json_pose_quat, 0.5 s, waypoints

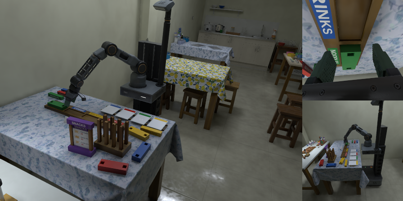R 534 -323 92, 12 -34 -93, 96 26 3, 71. Base. Camera 1620 806 839, -83 -36 -42, -43 90 8
{"arm": {"position": [0.534, -0.323, 0.092], "rotation": [0.153, 0.600, 0.779, -0.098], "gripper": 0.071}, "base": [0.000, 0.000, 0.000]}

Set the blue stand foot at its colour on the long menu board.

{"arm": {"position": [0.532, -0.116, 0.100], "rotation": [0.204, 0.436, 0.874, -0.071]}}
